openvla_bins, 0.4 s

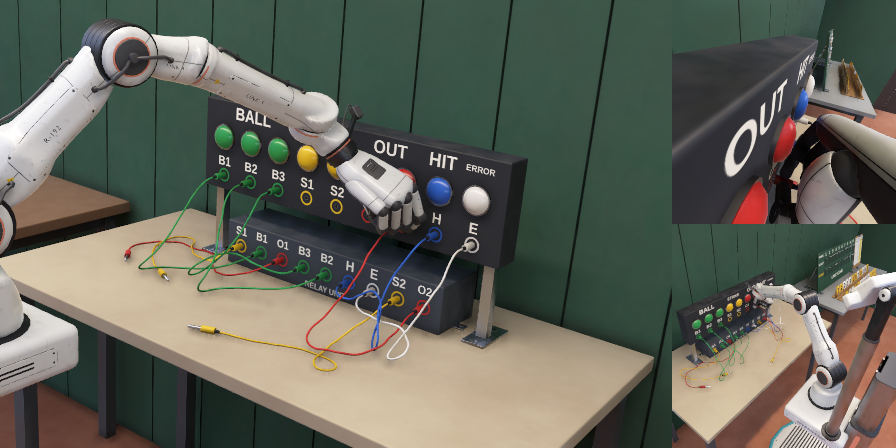R 124 13 1842, 18 76 62, 81 24 -53, 0, tips 23 50 154, 26 77 157, 10 64 89, -14 61 79, -31 60 72. Base. Camera 755, 7 -95 -30

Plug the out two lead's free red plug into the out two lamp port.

126 129 125 128 128 128 3 123 105 140 124 148 141 128 128 128 128 128 128 128 128 128 128 128 128
